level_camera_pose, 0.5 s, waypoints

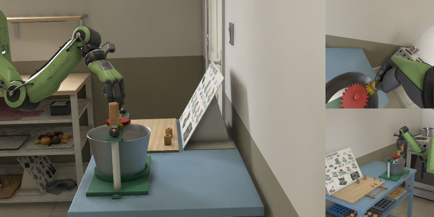R -152 325 1372, 4 100 -2, 59 -4 -81, 2, tips 15 38 124, 24 55 125, 6 55 125, -10 41 66. Base. Camera 571, -1 24 97, 100 3 0
R462581593504600498559496419002t500500500i500500500m500500500r500500500 B500500500

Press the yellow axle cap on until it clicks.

R462587593500600500559500419003t499500500i500500501m500502502
